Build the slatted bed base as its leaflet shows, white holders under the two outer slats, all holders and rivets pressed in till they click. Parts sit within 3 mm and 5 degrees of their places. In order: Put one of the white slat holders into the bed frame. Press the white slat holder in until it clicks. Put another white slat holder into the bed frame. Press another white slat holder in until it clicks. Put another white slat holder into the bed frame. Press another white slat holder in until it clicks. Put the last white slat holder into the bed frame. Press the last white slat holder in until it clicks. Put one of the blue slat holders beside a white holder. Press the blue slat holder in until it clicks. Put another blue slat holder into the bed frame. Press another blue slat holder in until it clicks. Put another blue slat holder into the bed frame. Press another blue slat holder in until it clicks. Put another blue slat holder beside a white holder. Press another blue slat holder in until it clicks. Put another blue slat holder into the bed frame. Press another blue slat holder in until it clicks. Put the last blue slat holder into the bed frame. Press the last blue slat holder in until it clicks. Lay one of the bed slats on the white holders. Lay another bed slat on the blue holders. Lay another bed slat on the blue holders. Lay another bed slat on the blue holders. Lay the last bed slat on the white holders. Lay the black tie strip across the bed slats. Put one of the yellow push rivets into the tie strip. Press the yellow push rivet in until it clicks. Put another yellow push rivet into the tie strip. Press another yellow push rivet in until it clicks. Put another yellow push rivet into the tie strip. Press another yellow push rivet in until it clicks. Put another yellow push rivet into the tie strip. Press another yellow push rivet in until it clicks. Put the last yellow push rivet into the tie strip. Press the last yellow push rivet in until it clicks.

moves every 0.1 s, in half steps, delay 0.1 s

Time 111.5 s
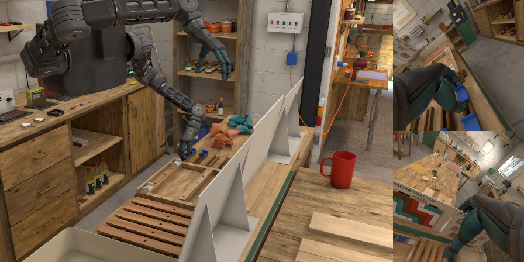C521 R512570565500600501581500441096t515488623i521606624m504606625r487607622e410529540 L490704701496600491541509591042t515482624i524425625m506425625r490460562e434617760

Lr500500497
Lr500499497
hold
L500490500
L500472500m499510498r500499498
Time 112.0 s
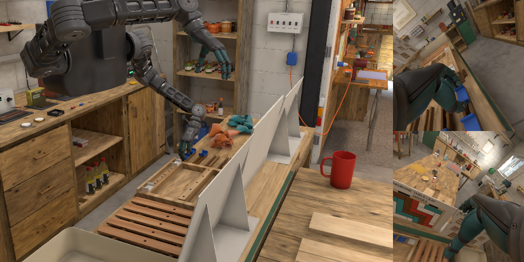C521 R512570565500600501581500441096t515488623i521606624m504606625r487607622e410529540 L490704701496600491541509591042t515482624i524425625m507425625r490459558e434617760

L501452498
L500438496
L497440489r500499499
L491454479
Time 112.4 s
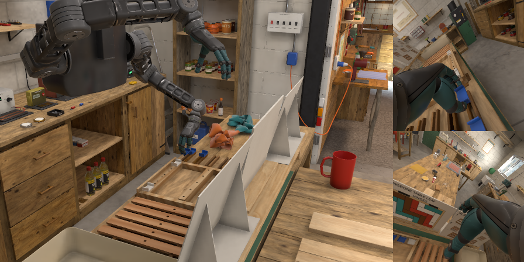C521 R512570565500600501581500441096t515488623i521606624m504606625r487607622e410529540 L490696701496600492541509591042t515482624i524425625m506425625r490458557e433613762

L483472461
L476486441
L467494423
L463498406
